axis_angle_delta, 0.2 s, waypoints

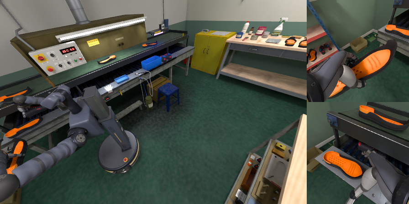R 663 -318 930, 31 30 -90, 56 -83 -9, 96, tips 15 -36 106, 21 130 107, 4 131 108, -13 131 104, -31 125 83. L 501 156 913, -1 -43 -90, -100 -5 4, 65, tips 15 -5 124, 21 -87 126, 4 -84 126, -12 -83 121, -27 -88 110. Base. Camera -405 723 1592, -17 -70 -70, -94 33 -10

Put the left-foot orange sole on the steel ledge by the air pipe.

right position: 0.0 0.0 0.0; thumb: 0.0 0.0 0.0; index: 0.0 0.0 0.0; middle: 0.0 0.0 0.0; ring: 0.0 0.0 0.0; little: 0.0 0.0 0.0
left position: 0.0 0.0 0.1; gripper: 5.0; thumb: 0.1 -0.9 0.0; index: 0.0 0.6 0.0; middle: 0.0 0.3 0.0; ring: 0.0 0.0 0.0; little: -0.1 -0.3 -0.1
base: 0.4 0.0 -0.1
